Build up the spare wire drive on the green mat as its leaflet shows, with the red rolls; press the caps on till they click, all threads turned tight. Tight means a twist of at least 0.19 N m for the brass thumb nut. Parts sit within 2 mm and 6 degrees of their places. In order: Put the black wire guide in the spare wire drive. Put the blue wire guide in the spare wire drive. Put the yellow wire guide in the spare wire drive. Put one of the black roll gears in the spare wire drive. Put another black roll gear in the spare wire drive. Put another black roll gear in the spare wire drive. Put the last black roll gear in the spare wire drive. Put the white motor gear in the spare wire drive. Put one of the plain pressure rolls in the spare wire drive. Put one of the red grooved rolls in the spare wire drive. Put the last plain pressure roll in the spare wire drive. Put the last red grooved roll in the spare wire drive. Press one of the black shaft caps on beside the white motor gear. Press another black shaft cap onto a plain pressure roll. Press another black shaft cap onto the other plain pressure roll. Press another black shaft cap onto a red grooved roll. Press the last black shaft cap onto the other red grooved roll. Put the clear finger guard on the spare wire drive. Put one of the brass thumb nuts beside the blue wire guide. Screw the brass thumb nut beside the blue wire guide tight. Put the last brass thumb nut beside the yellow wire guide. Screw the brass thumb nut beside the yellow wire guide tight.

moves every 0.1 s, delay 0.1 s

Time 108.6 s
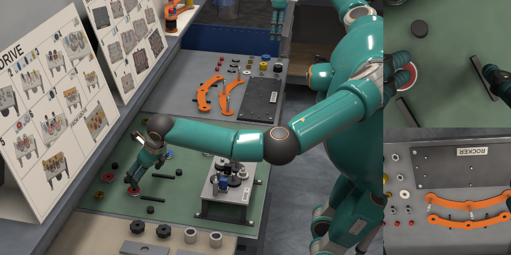C531 R579668699500600500477500403126t500425646i512574647m488574647e633633746 L470723553477590537571489570076t500547645i512454647m488453647e554669506

L528500504m500504500
L525500503
L521500503m500501500
L515501502
L509501502m500499500
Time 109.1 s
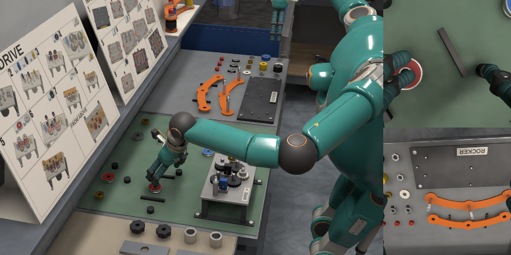C531 R579668699500600500477500403126t500425646i512574647m488574647e633633746 L484723555477590538571488570074t500547645i512454647m488457647e562667496

L504501501
hold
Lm500500499
hold
hold
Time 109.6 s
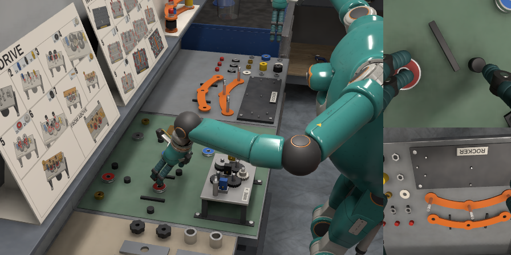C531 R579668699500600500477500403126t500425646i512574647m488574647e633633746 L486723556477590538571488570075t500547645i512454647m488455646e564667495

Lm500499500
L500499500t500494500i500506500m500501501
L500495500499497499500t500488500i500512500
L500490500498493499500t500488500i500512500
L500485500497486498500t500499500i500501500m500505500
L501484499496479496500t500496499i500503499m500510499
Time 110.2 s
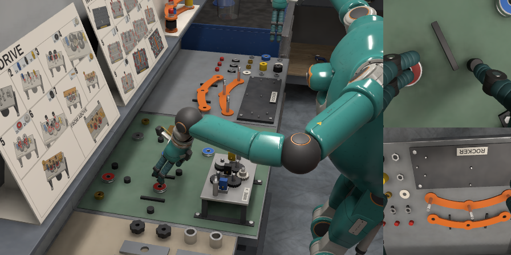C531 R579668699500600500477500403126t500425646i512574647m488574647e632633746 L486720556476591535565489575059t500536645i512464647m488456647e563666495

L501486496495473495500t500497500i500503500m500504500
L501489492494470493500m500505500
L502495489495468492500m500505500
L502501487496467492500m500505500
L502506487497468492500t500498500i500502500m500501500
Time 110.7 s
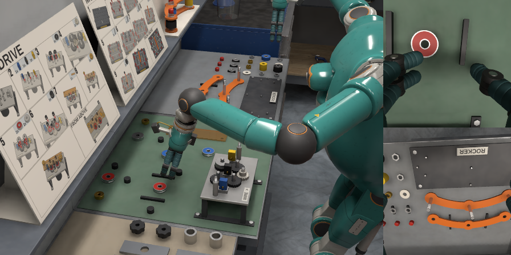C531 R579668699500600500477500403126t500425646i512574647m488574647e632633746 L487715551475596512515492598051t500534645i512467647m488465646e561660496

L501508489498468491500t500500501i500501500m500502500
L498509491499467491500t500501500i500500499
L495510493500467491500t500501500i500499500
L489509497501468491500
L485507501502470492500
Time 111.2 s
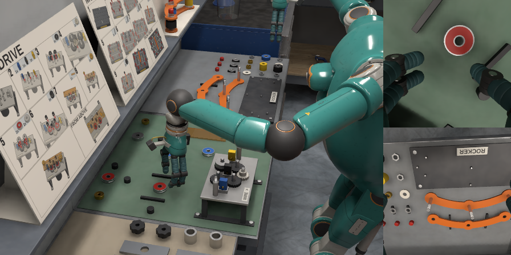C531 R579668699500600500477500403126t500425646i512574647m488574647e632633746 L486720545489599498454496589050t500534646i512468646m488467646e555662503

L485506503503473493500
L486505503503478495500
L489503502501486497500
L493502502501492498500
L497501501500496499500
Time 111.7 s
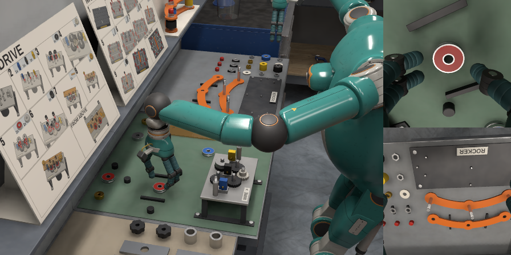C531 R579668699500600500477500403126t500425646i512574647m488574647e632633746 L479722547500600500422500563050t500534646i512467647m488467646e548665515

L499500500
hold
hold
L499502499
L499505499
L499510499
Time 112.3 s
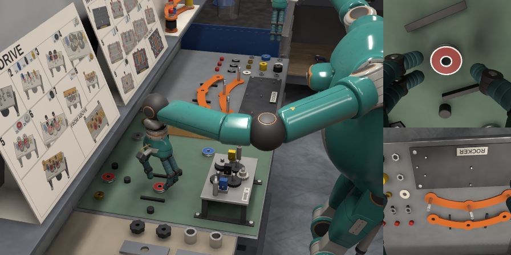C531 R579668699500600500477500403126t500425646i512574647m488574647e632633746 L478723547500600500421500561050t500534646i512467647m488467646e547665517

L499512500
L500511500
L500507500
L500504500
hold
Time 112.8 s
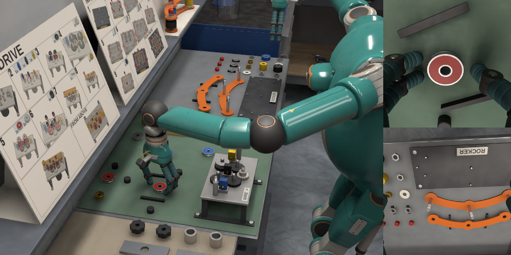C531 R579668699500600500477500403126t500425646i512574647m488574647e632633746 L478728546500600500421500561050t500534646i512467647m488467646e547667517

L500500500
hold
Lt500496500i500504500m500504500
Lt500492500i500507500m500507500
Lt500496499i500503499m500503499
Lt500493498i500506499m500505499
L500499500t500491498i500508499m500507499
L500494500i500507499
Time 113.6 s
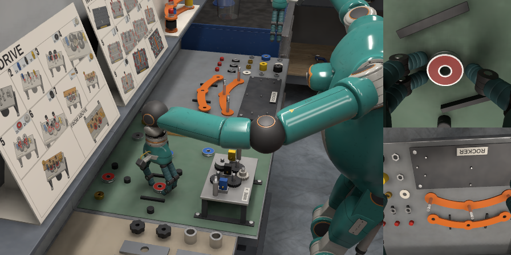C531 R579668699500600500477500403126t500425646i512574647m488574647e632633746 L478728547500600500421500561038t500528645i512472646m488472646e547667517

L502488499t500502501i500499501m500499501
L509484498t500499500i500501500m500501500
L518483496t500495499i500503499m500504499
L529480491t500491498i500507499m500507499
L537475488500499500500i500506499m500506499
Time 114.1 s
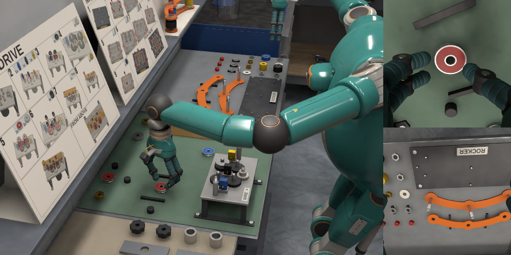C531 R579668699500600500477500403126t500425646i512574647m488574647e633633746 L482722546500600500421500561032t500524645i512476646m488475646e549664512

L532475489t500502501i500499501m500499501
L516486494i500498501m500499501
L503497499
Lt500502501
hold
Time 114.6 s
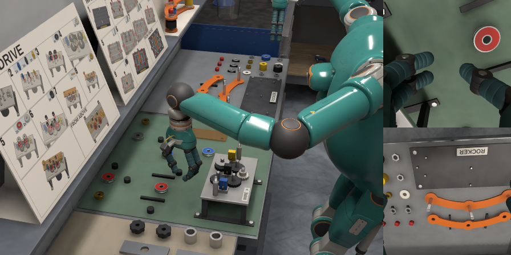C531 R579668699500600500477500403126t500425646i512574647m488574647e633633746 L494713542500600500420500561028t500522645i512478646m488478646e557660500

hold
L500496500t500506500i500494500m500494500
L499494501t500510500i500489500m500489500
L495497502
L490503503t500506500i500494500m500494500
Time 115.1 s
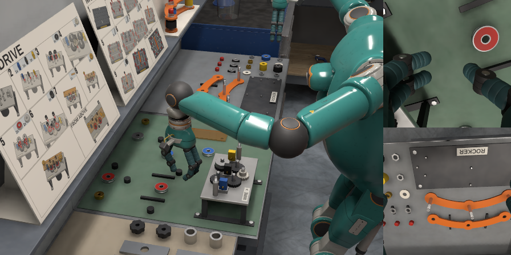C531 R579668699500600500477500403126t500425646i512574647m488574647e633633746 L494712542500600500420500561038t500528646i512473647m488473647e557659501

L484513505
L479520508
L476521509500501500500
L476518508
L481511506
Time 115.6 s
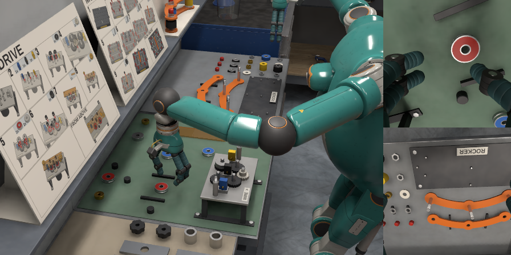C531 R579668699500600500477500403126t500425646i512574647m488574647e632633746 L485719545501600500421501561049t500534646i512468647m488468647e551663510

L488505503
L494501501
hold
hold
hold
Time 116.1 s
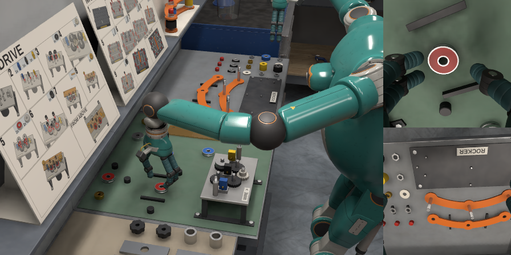C531 R579668699500600500477500403126t500425646i512574647m488574647e632633746 L478722547500600500421500561049t500534646i512468647m488468647e547664516

L501503499
L501506499
L501511499
L501514500
L501512500
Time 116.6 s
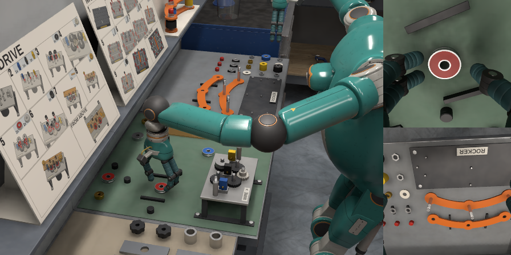C531 R579668699500600500477500403126t500425646i512574647m488574647e632633746 L479725546500600500421500561049t500534646i512468647m488468647e547665516

L501508500
hold
L500501500
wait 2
Lt500496500i500504500m500504500
Lt500492500i500507500m500507500
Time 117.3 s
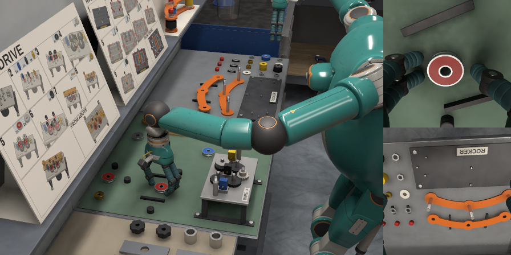C531 R579668699500600500477500403126t500425646i512574647m488574647e633633746 L479728546500600500421500561049t500534646i512467647m488468647e548667516

Lt500496500i500503500m500503500
Lt500493498i500506499m500506499
L500499500t500491497i500508498m500508498
L500494500
L501488500t500493499
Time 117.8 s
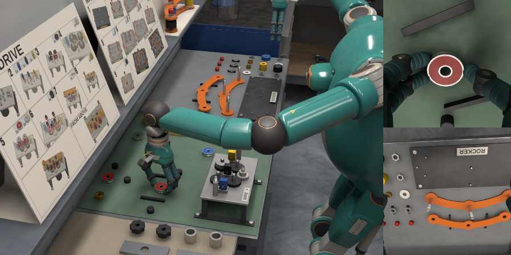C531 R579668699500600500477500403126t500425646i512574647m488574647e632633746 L479728546500600500421500561033t500525644i512475646m488475646e548667516

L507480497
L516473494m500506499
L525467490t500493498
L532463487500499500500i500505499m500507499
L537460486
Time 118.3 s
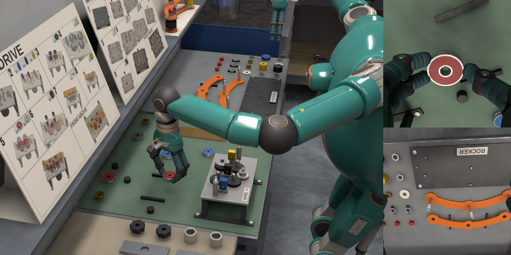C531 R579668699500600500477500403126t500425646i512574647m488574647e633633746 L487714543500600500421500561033t500525645i512476646m488475646e552662508

L541463485
L544468484
L546475483500499499500
L548484482
L548492482
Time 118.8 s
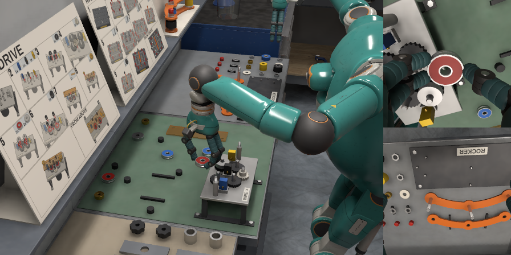C531 R579668699500600500477500403126t500425646i512574647m488574647e633633746 L511697534499600500420499560033t500525645i512476646m488475646e568649490

L541498485
L531502489500499499500
L519505493
L510507496
hold
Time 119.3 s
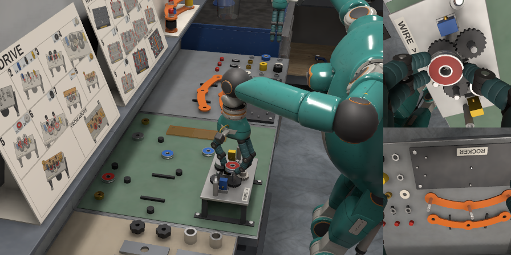C531 R579668699500600500477500403126t500425646i512574647m488574647e633633746 L528697528500600500419500559033t500525645i512476646m488475646e586636480

hold
hold
L500501500501500500500
L501503498502500499500
L501504497503500499500
L500505498
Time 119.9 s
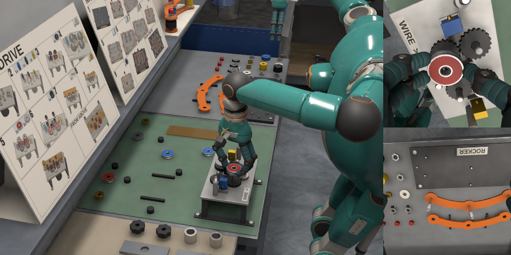C531 R579668699500600500477500403126t500425646i512574647m488574647e632633746 L529699527501600501419500559033t500525645i512476646m488475646e587635480

L500505500
L500505501
L500504500
L500504500
L500505500
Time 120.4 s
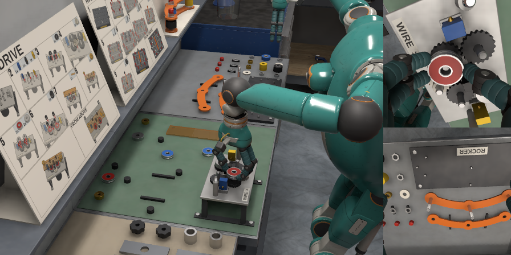C531 R579668699500600500477500403126t500425646i512574647m488574647e632633746 L529702527501600503419499559033t500525645i512476646m488475646e588635480

L500505500
L500504500
L500504500
L500505500
L500505500
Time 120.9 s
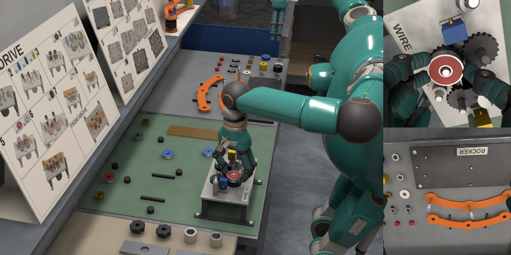C531 R579668699500600500477500403126t500425646i512574647m488574647e632633746 L529704527501600503419499559033t500525645i512476646m488475646e587636480

L500503500
L500501500
hold
hold
L500501500t500496499i500503500m500504499
Lt500499500i500501500m500501500
Lt500501500i500499500m500499500
Lt500503500i500497500m500497500
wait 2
R500500500
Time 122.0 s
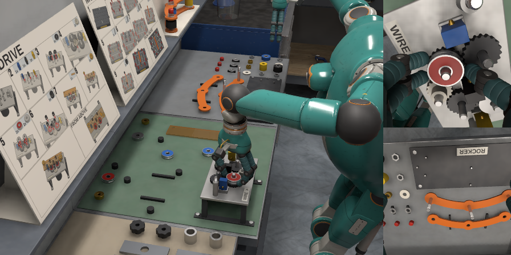C531 R579668699500600500477500403126t500425646i512574647m488574647e632633746 L529706527501600503419499559038t500528645i512473646m488472647e587636480

Lt500501500
L500497500t500501500
L500490500
L500485500t500501500m500499500
L500484500i500499500
L500487500
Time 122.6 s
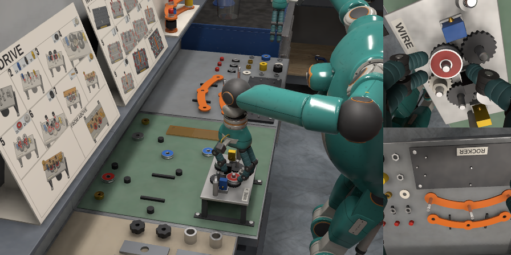C531 R579668699500600500477500403126t500425646i512574647m488574647e632633746 L529701527501600503419499559040t500529645i512472646m488471647e588635480

Lt500501500
hold
Lt500501501
hold
L499498502t500508500i500491500m500492500
L497493504499501500500t500516500i500483501m500484500
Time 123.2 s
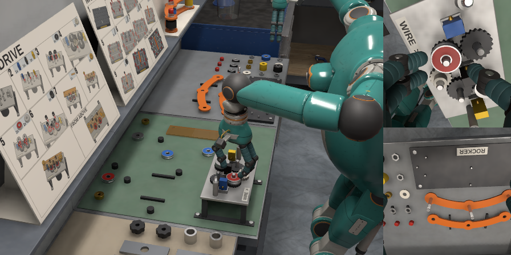C531 R579668699500600500477500403126t500425646i512574647m488574647e632633746 L529699527501600503419499559042t500530646i512471646m488471647e588634480

L492491511498503502500t500516500i500484501m500484500
L484493523497505504500t500510500
L476496534496508507500
L469498543495512510500
L465500549494515513500
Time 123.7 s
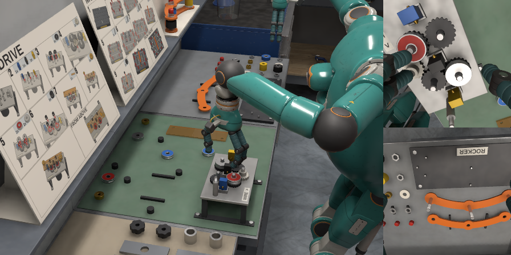C531 R579668699500600500477500403126t500425646i512574647m488574647e632633746 L520695539493600498426496567075t500547646i512455647m488454647e577643484

L464501551493518515500
L464503551494519517500
L464505551495519518500
L464508550496520519500
L464511549498520519500
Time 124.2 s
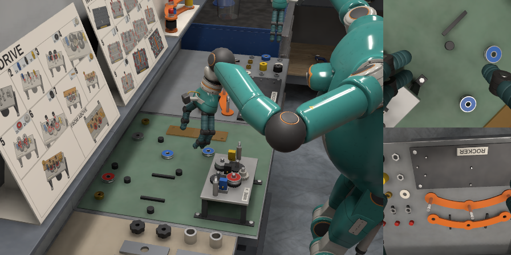C531 R579668699500600500477500403126t500425646i512574647m488574647e632633746 L500697567462593495456487589075t500547646i512455647m488454647e555656502

L464514548500519518500
L463517548501517517500
L463519548502515515500
L464521547502512511500
L464522546502508507500
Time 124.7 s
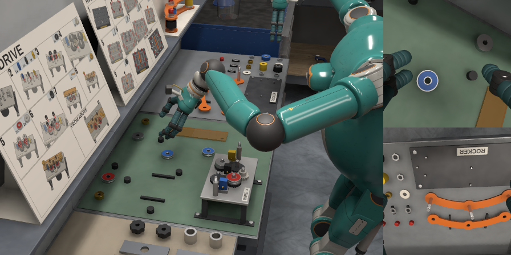C531 R579668699500600500477500403126t500425646i512574647m488574647e632633746 L479704595437577511492479597075t500547646i512455647m488454647e547666518

L464523546
L464522544
L467519538
L472515528
L479510515
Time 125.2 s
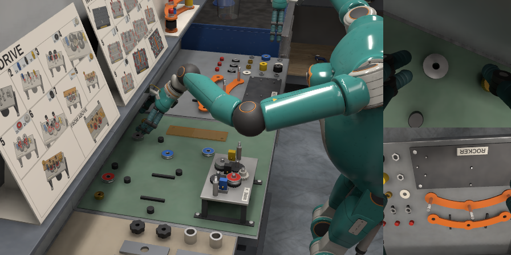C531 R579668699500600500477500403126t500425646i512574647m488574647e632633746 L461715619435574515498478598075t500547646i512455647m488454647e540672545

L486506505
L493503499
hold
hold
hold
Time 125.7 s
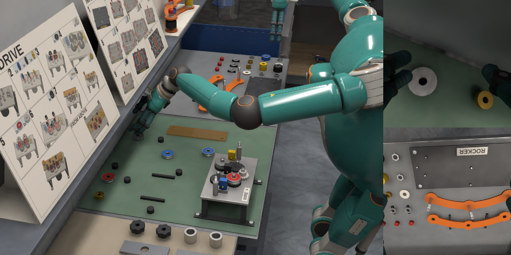C531 R579668699500600500477500403126t500425646i512574647m488574647e632633746 L456717622435574515498478597075t500547646i512455647m488454647e540672553

hold
L500502502
L500503505
L501504509
L501506511
L500508510
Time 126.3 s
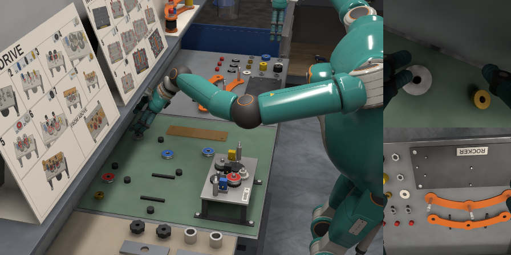C531 R579668699500600500477500403126t500425646i512574647m488574647e632633746 L456718624435574515498478597075t500547646i512455647m488454647e540672555

L500508507
L500507503
L500507501
hold
L500504499
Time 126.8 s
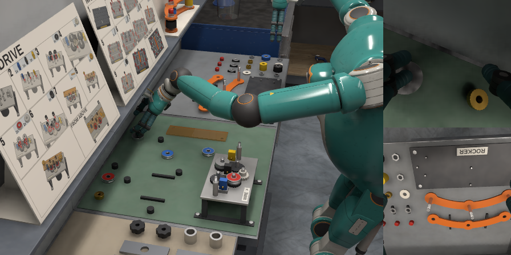C531 R579668699500600500477500403126t500425646i512574647m488574647e633633746 L456721627434574515498478597075t500547646i512455647m488454646e541674559

hold
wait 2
L502502498
L504502495
L508501489
L512500485m500496501
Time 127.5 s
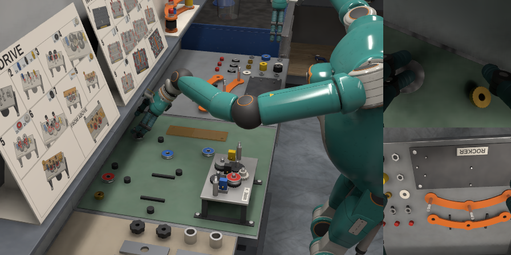C531 R579668699500600500477500403126t500425646i512574647m488574647e632633746 L457722626434574515498478598074t500547646i512455647m488457647e540674557

L515500481m500495501
L518501479m500494500
L519501479500500500500
L520501480m500493499
L522501484
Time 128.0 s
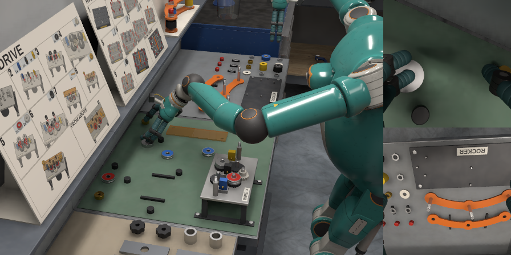C531 R579668699500600500477500403126t500425646i512574647m488574647e633633746 L466722615434574516498477597074t500547646i512455647m488456647e542676542

L523501488
L525501495m500494500
L527501500500499500500
L529501504
L528502506
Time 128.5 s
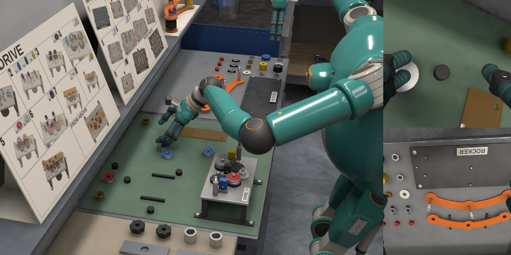C531 R579668699500600500477500403126t500425646i512574647m488574647e633633746 L480721611434573515498478597077t500547646i512455647m488451647e544678532

L525503506500500499500m500499500
L522503505
L516502504m500501500
L510501503
Lm500501500
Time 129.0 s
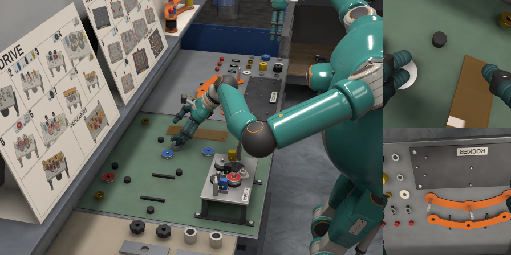C531 R579668699500600500477500403126t500425646i512574647m488574647e632633746 L491721613434573515498478598077t500547646i512455647m488451647e545679531

Lm500502500
hold
Lm500502500
L500499500500500500500t500497500i500503499m500501500
L501497501500499499500t500489500i500511499m500501500
L501493503500496497500i500511500m500499500
L501491500500491494500t500500499i500501500m500502500
